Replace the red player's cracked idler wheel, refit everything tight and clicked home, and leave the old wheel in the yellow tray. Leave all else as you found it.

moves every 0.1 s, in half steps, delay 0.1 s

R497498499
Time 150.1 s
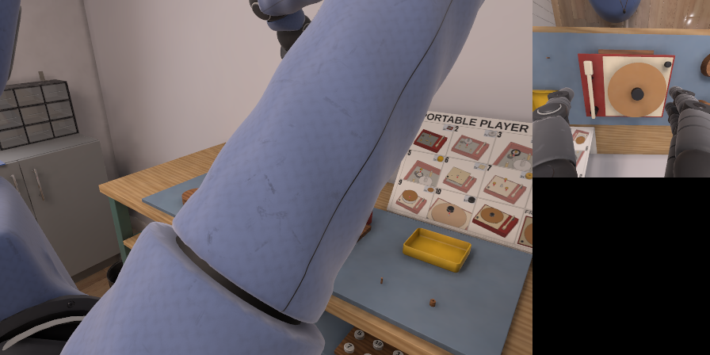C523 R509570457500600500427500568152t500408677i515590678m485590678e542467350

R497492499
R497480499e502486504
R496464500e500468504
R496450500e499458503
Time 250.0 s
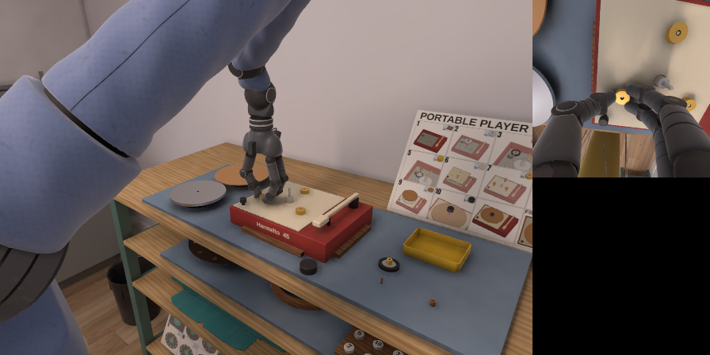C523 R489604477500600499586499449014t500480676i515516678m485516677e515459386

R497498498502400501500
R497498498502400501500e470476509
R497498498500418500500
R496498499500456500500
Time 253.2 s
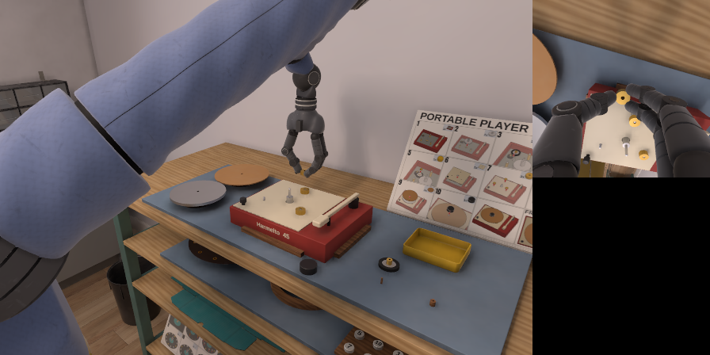C523 R521601508499600499585501447014t500481676i515517678m485517678e522482402

R515566517501516498500
R504548505
R499524502502500497500
hold
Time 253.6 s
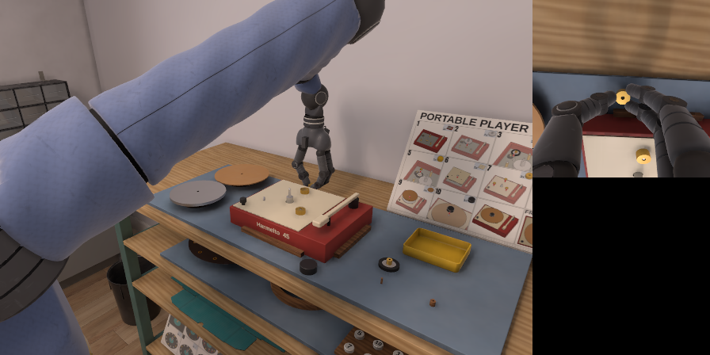C523 R526615513499600499576500434014t500481676i515517678m485517678e523492408

hold
hold
R498498499
R498500499
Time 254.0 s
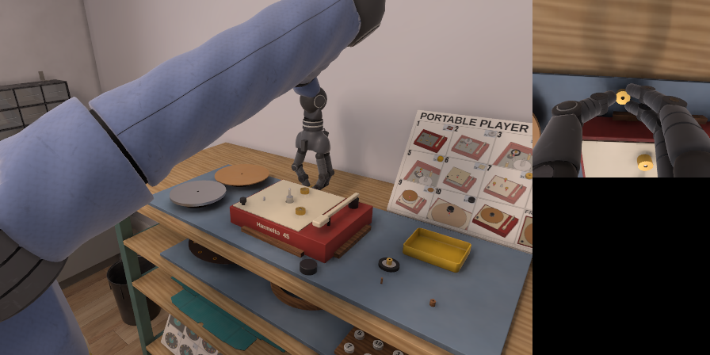C523 R526616513500600499576499435014t500481676i515517678m485517678e524493408

R496504499
R496506499
R497506501
R498506499
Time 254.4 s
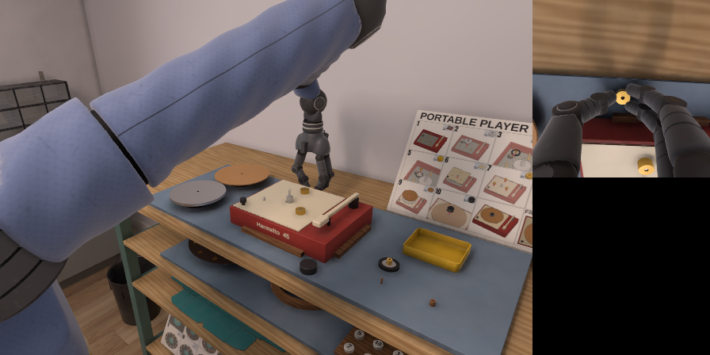C523 R526617513500600499576499435014t500481676i515517678m485517678e524494408

R498506499
R497496501
hold
hold
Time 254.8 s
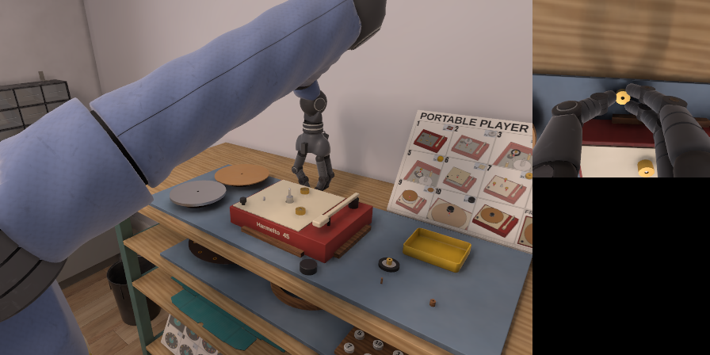C523 R526618513500600500576499435014t500481676i515517678m485517678e524494408

hold
R497496498
hold
Rt500504498i500497499m500497499
Rt500501500i500499500m500499500
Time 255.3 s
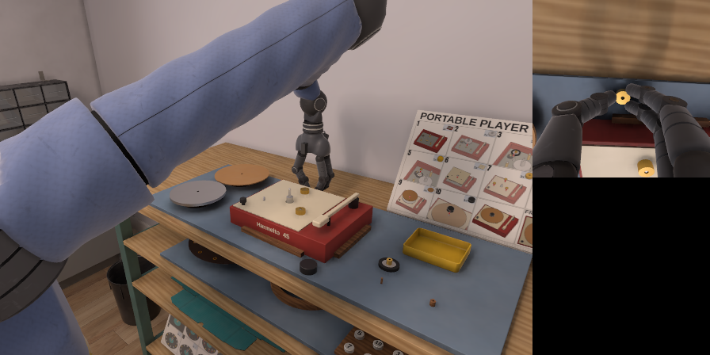C523 R526618513500600499576499435014t500481676i515517678m485517678e524494408

Rt500499500i500501500m500501500
Rt500498500i500502500m500502500
Rt500497500i500503500m500504500
Rt500497500i500503500
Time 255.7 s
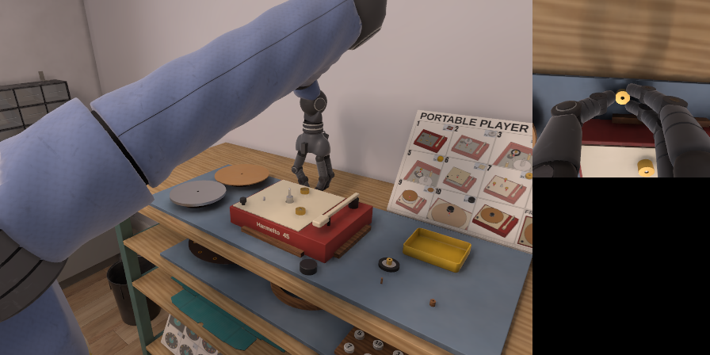C523 R526618513500600499576499435017t500479676i515518678m485519678e524494408

Ri500503500m500503500
Ri500503500m500503500
Ri500503500
R497494501t500499500
R497490501
